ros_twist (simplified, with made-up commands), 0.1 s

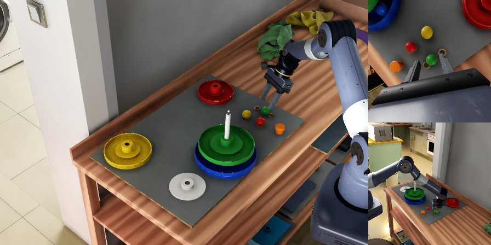R 490 -379 72, 25 32 -91, 80 -60 1, 50. Base. Camera 63 1135 1280, 35 -67 -65, -89 -46 0

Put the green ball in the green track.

twist: {linear: {x: 0.007, y: -0.001, z: -0.067}, angular: {x: 0.00, y: 0.00, z: 0.00}}
gripper: {position: 0.050}
cmd_vel: {linear: {x: 0.000, y: 0.000}, angular: {z: 0.00}}
